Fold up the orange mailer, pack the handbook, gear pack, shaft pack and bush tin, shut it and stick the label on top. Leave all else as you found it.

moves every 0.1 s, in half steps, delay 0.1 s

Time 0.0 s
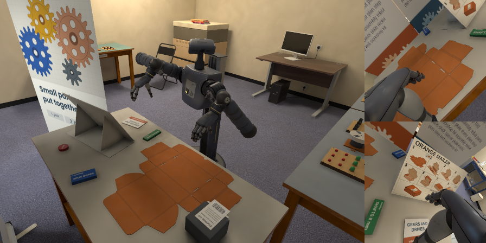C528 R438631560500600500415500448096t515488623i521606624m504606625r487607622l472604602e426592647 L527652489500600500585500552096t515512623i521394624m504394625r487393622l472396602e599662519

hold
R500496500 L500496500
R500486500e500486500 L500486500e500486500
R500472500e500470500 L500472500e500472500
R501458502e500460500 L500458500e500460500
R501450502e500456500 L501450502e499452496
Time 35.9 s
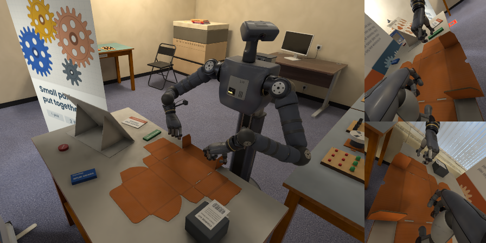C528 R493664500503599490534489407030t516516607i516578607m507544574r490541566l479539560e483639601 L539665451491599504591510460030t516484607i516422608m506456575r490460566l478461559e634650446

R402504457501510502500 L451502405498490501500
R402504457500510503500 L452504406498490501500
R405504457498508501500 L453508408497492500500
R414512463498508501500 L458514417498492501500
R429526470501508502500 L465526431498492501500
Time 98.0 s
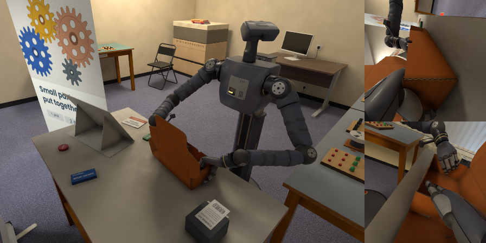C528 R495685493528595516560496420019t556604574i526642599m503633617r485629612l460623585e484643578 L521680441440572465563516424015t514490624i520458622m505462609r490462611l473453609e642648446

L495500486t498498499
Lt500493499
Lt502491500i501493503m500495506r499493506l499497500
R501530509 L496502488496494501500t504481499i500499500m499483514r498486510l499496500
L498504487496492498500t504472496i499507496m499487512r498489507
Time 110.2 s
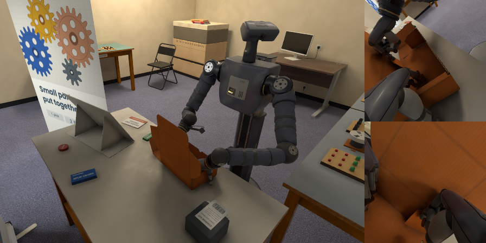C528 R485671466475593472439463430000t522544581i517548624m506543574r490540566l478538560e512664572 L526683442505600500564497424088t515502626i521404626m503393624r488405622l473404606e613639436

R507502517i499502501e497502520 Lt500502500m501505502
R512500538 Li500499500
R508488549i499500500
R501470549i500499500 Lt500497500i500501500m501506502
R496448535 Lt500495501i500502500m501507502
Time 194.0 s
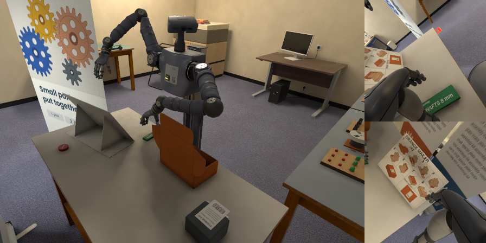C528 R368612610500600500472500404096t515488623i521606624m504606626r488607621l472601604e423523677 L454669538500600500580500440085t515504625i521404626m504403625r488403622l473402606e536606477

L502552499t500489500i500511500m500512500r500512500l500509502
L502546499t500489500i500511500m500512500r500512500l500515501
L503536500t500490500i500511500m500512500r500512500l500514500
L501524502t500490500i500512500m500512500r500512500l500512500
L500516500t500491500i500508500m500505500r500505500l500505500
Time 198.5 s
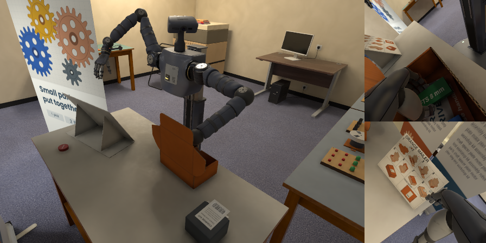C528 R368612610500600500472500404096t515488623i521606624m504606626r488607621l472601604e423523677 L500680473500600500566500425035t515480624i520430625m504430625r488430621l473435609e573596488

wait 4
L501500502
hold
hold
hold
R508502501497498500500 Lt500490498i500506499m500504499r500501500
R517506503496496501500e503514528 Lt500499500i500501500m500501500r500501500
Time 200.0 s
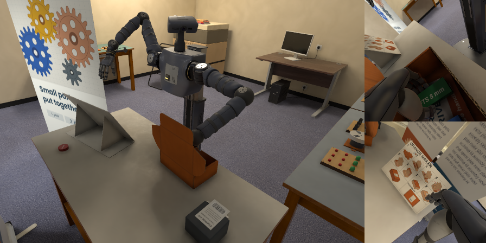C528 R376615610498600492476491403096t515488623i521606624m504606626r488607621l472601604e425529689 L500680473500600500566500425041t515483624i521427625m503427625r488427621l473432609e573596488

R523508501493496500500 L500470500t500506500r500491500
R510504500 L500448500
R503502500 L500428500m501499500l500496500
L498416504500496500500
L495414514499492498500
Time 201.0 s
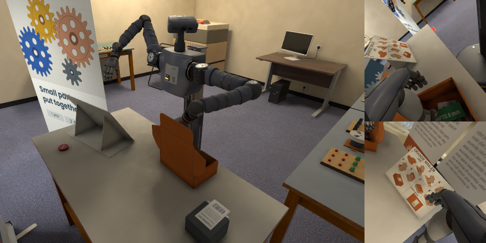C528 R381617610497599486479486403096t515488623i521606624m504606626r488607621l472601604e427534695 L497647483502600498578497437060t515491624i521416625m504416625r488416621l473413609e584590497

L462432542499462496500
L458434530499460496500
L456440522499460496500
L455444513499462496500
L453446507499462496500
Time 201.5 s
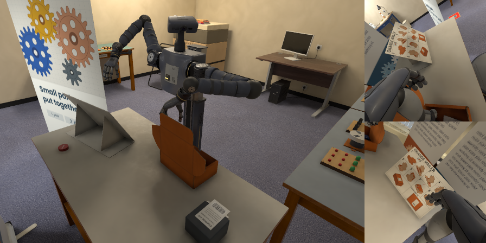C528 R381617610497599486479486403096t515488623i521606624m504606626r488607621l472601604e427534695 L487629493507600498595493469060t515491624i521416625m504416625r488416621l473413609e583589495

L452450498501462494500
L450452492501460494500e442482463
L449456485501460494500e437478464
L450460482499462496500e435476468
L449464477501462494500
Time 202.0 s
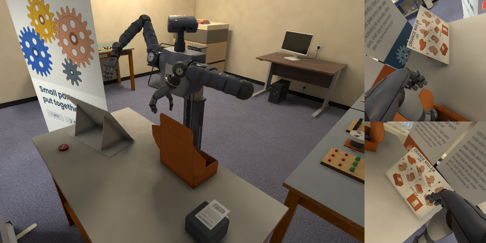C528 R381617610497599486479486403096t515488623i521606624m504606626r488607621l472601604e427533695 L474616492512599501599488504060t515491624i521416625m504416625r488416621l473413609e569586485

L450464472501462494500
L451468469501462494500
L451472466501462494500
L452476463501462494500
L450480462502462496500
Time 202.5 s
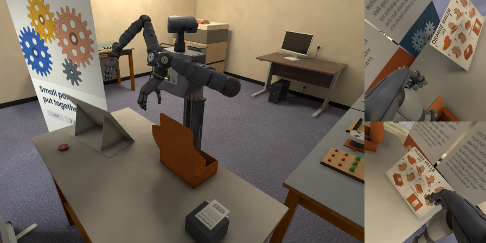C528 R381617610497599486479486403096t515488623i521606624m504606626r488607621l472601604e427534695 L460607485516598507591482538060t515491624i521416625m504416625r488416621l473413609e551580479

L451482459502462496500
L452484458502462496500
L454488457502462496500e444478498
L456490456502462496500e444476501
L458492456502464496500
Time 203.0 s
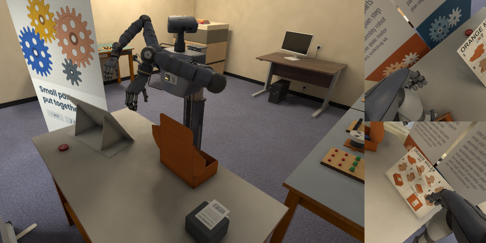C528 R381617610497599486479486403096t515488623i521606624m504606626r488607621l472601604e427534695 L447602474516597516571477567060t515491624i521416625m504416625r488416621l473413609e534575477

L461496459502468496500
L471500469502474499500
L482500481500482500500
L493500490
hold
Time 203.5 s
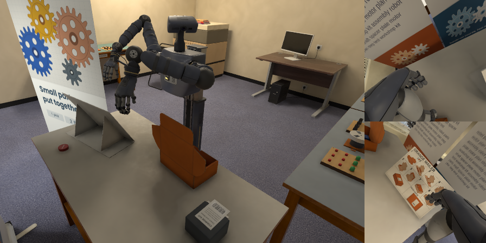C528 R381617610497599486479486403096t515488623i521606624m504606626r488607621l472601604e427534695 L438601465513596523550474583060t515491624i521416625m504416625r488416621l473413609e522572478

hold
hold
hold
B500500494
B500500483
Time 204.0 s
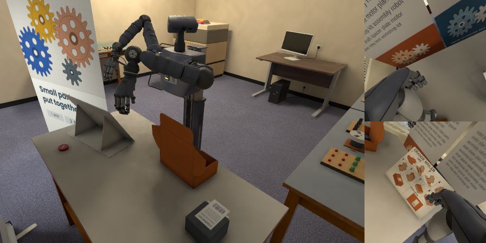C528 R381617610497599486479486403096t515488623i521606624m504606626r488607621l472601604e427534695 L438601465513597522549474583060t515491624i521416625m504416625r488416621l473413609e521572478

B500500470
R500500503 L495498504 B500500458
B500500447
R500500503 B500500439
R500500503 L500500503 B500500432
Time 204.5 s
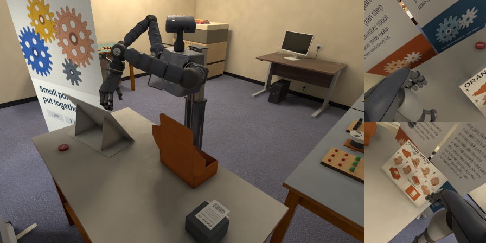C528 R382617628495599487465486407096t515488623i521606624m504606626r488607621l472601604e438533704 L417601476516597520561474575060t515491624i521416625m504416625r488416621l473413609e505572476

B500500427
R501500502 B500500423
B500500422
B500500423
B500500426
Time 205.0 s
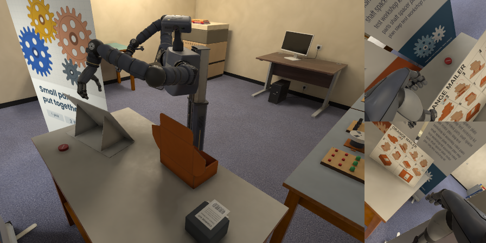C528 R392617661492599489441486420096t515488623i521606624m504606626r488607621l472601604e466534718 L383601505521597515579474555060t515491624i521416625m504416625r488416621l473413609e468572481

B500500431
B500500438
B500500447
B500500457
L500500497 B500500469
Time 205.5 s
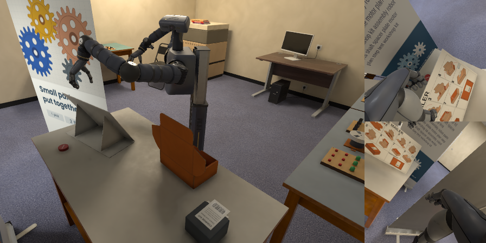C528 R406617685489599491424486436096t515488623i521606624m504606626r488607621l472601604e493534724 L362601536524597509590474535060t515491624i521416625m504416625r488416621l473413609e437572494

B500500481
R499498496 L502500496
L502500496
hold
hold
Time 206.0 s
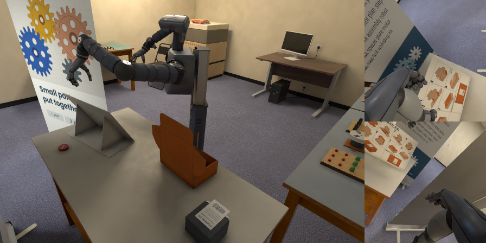C528 R410617690489599491421486440096t515488623i521606624m504606626r488607621l472601604e500533724 L359601542524597508592474531060t515491624i521416625m504416625r488416621l473413609e430572498

L500500500
hold
hold
L500500497
L500500490500494500500
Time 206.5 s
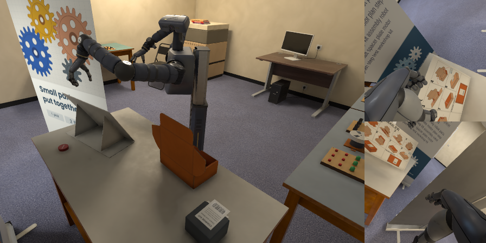C528 R410617690489599491421486440096t515488623i521606624m504606626r488607621l472601604e500533724 L359601542524597508591474531060t515491624i521416625m504416625r488416621l473413609e430572498

L499502478502488499500
L498502462503478498500
L497504448502470496500
L496504439502466496500
L496506436502464496500
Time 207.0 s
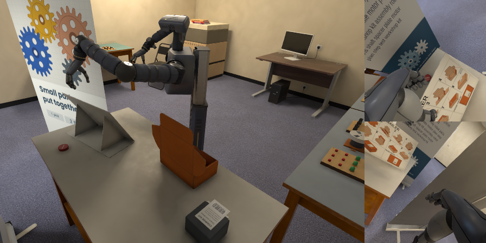C528 R410617689489599491421486440096t515488623i521606624m504606626r488607621l472601604e500533724 L358602533524596514584472547060t515491624i521416625m504416625r488416621l473413609e432572496

L496504434502462496500
L496504434502464496500
L497506438502464496500e508496494
L498510442502466496500
L502516459503472498500
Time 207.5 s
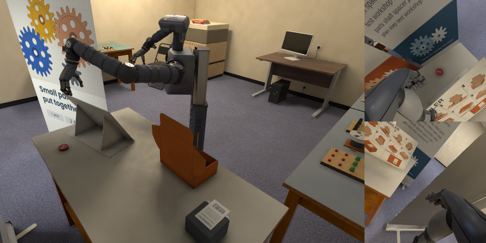C528 R410617689489599491421486440096t515488623i521606624m504606626r488607621l472601604e500533724 L357603516521595525562467571060t515491624i521416625m504416625r488416621l473413609e434573494

L508530480502480499500
L513542501500490500500
L514548517500496500500
L516548523
L514542522
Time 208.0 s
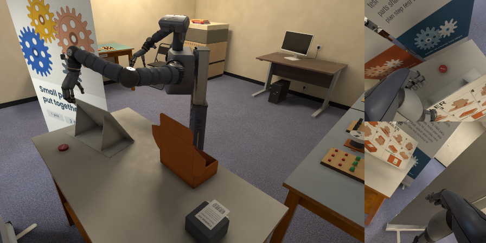C528 R410617689489599491421486440096t515488623i521606624m504606626r488607621l472601604e500534724 L360613515519594529552466578060t515491624i521416625m504416625r488416621l473413609e437577491

L513538518
L511532515
L511530515
L508526514
L505520511
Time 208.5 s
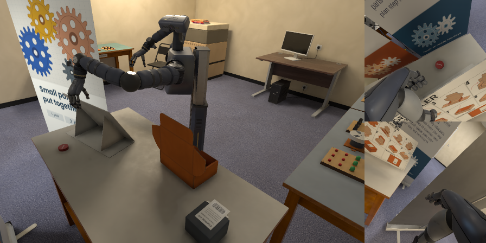C528 R410617689489599491421486440096t515488623i521606624m504606626r488607621l472601604e500533724 L363623519519594528552466578060t515491624i521416625m504416625r488416621l473413609e438581489

L505512506
L504506502
hold
L500500500
hold
hold
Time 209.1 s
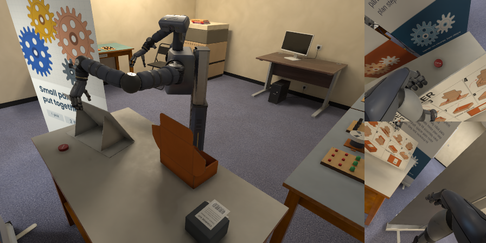C528 R410617689489599491421486440096t515488623i521606624m504606626r488607621l472601604e500533724 L363625520519594529552466578060t515491624i521416625m504416625r488416621l473413609e439583488

hold
Lt500494500i500505500m500505500r500505500l499505500
hold
Lm500505500r500505500
Lt500496500i500505500m500505500r500505500l500504500
Lt500496500i500505500m500505500r500505500l500505500
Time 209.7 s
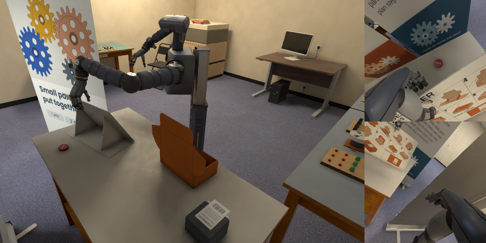C528 R410617689489599491421486440096t515488623i521606624m504606626r488607621l472601604e500533724 L363625520519594529552466578050t515485624i521421625m504421626r488421622l472418609e439583488

Li500505500m500505500r500505500
Lt500496500i500505500m500505500r500505500l500504500
Lt500496500i501505500m500505500r500505500l500505500
Lt500496500i501505500m500505500r500505500
Lt500496500i500506500m500505500r500505500l500505500
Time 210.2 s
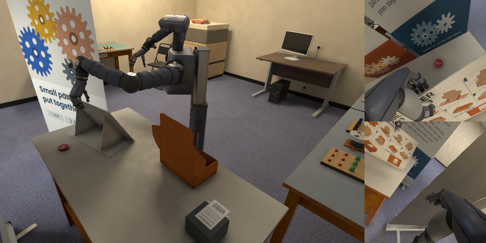C528 R410617689489599491421486440096t515488623i521606624m504606626r488607621l472601604e500533724 L363625520519594529552466578036t515480624i521429626m504429626r488429622l472426609e439583488

Lt500496500i500505500m500505500r500505500l500505500
Lt500496500i500506500m500506500r500505500l500505500
Lt500496500i500506500m500505500r500505500l500505500
Lt500496500i500506500m500506500r500505500l500505500
Lt500496500i500506500m500506500r500505500l500505500
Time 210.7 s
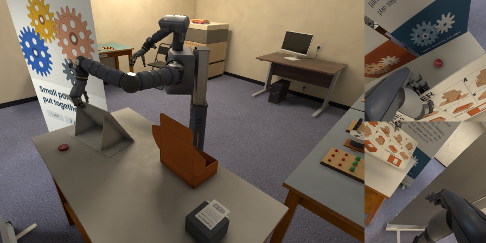C528 R410617689489599491421486440096t515488623i521606624m504606626r488607621l472601604e500533724 L363625520519594529552466578023t515475624i521437626m504436626r488436622l472433609e439583488

Lt500495500i500506500m500506500r500505500l500506500
Lt499495500i500506500m500506500r500505500l500506500
Lt499495500i500506500m500506500r500505500l500506500
Lt500495500i500506500m500506500r500505500l500506500
Lt500495500r500505500l500506500
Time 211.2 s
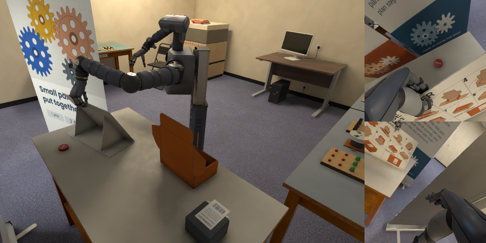C528 R410617689489599491421486440096t515488623i521606624m504606626r488607621l472601604e500533724 L363625520519594529552466578006t515467624i521447626m504446626r488444622l472442609e439583488

Lt500495500r500504500
Lt500498499i500502499m500501499r500505500l500505500
Lt501487495i499508496m500504497r500505500
Lt503475489i498515494m500508496r501504498l501502499
Lt505466484i498517492m500509496r501505497l502503499
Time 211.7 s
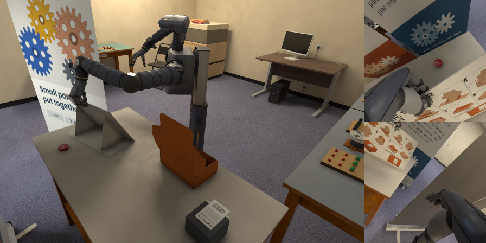C528 R410617689489599491421486440096t515488623i521606624m504606626r488607621l472601604e500533724 L363625520519594529552466578000t515465624i521451625m504450625r487450622l472448610e439583488

Lr501505497
Li500517492r501504498
hold
Ll501503499
Lt504468484
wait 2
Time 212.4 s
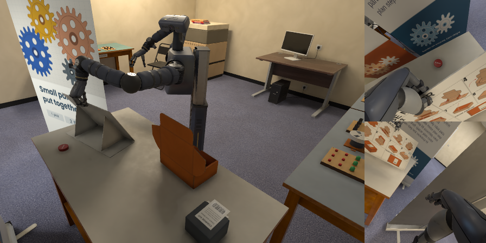C528 R410617689489599491421486440096t515488623i521606624m504606626r488607621l472601604e500533724 L363625520519594529553466578000t515463624i522451625m503451625r488450622l472449610e439583488

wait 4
L500498500
hold
hold
Lm502509495l502503499
hold
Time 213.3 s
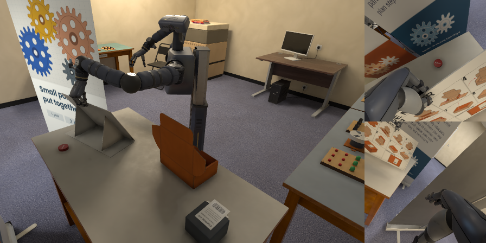C528 R410617689489599491421486440096t515488623i521606624m504606626r488607621l472601604e500533724 L363625520519594529552466578000t515463624i522451625m503451625r488450622l472449610e439583488

hold
hold
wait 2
L502496503497500500500e497492502
L506494508496500501500e503486500
L512490516492498503500e503488500
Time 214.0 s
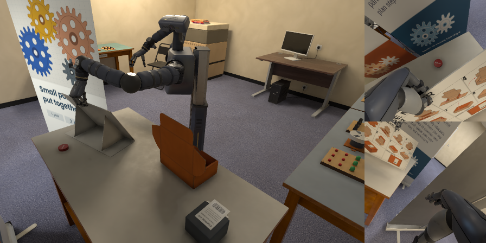C528 R410617689489599491421486440096t515488623i521606624m504606626r488607621l472601604e500533724 L364625520519594528553466578000t515463624i522451625m505451625r488450622l472449610e439582488

L516486523489498505500
L518482529489500508500
L519482530489500508500t503469485m500508496l503503498
L522482534489500505500
L522482534491500504500
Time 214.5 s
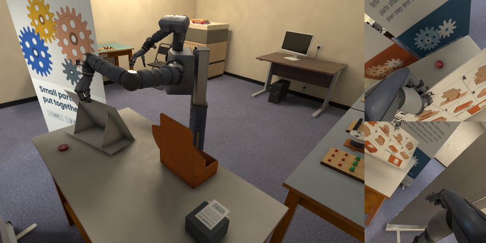C528 R410617689489599491421486440096t515488623i521606624m504606626r488607621l472601604e500534724 L367621526513597521554476581000t516463624i522451625m505451625r488450621l473450610e439580488

L523482535492500503500l501501499
L523482535494500502500
L522480534
L519474530m500508495l500499500e494476509
L516466526500502500500e500464507
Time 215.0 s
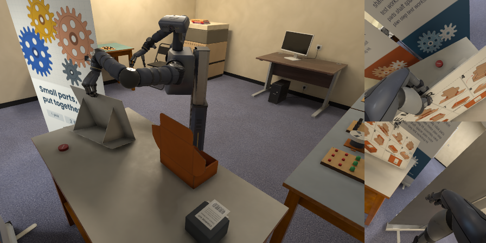C528 R410617689489599491421486440096t515488623i521606624m504606626r488607621l472601604e500534724 L373617535509599514555483582000t516463624i522451625m505451625r488451621l474451608e437577490

L512462523500508500500e504454509
L515466531500516500500e504460509
L518476542502524499500e498474511
L522488551502532499500
L525494558500536500500t502469485r500501499l499499500
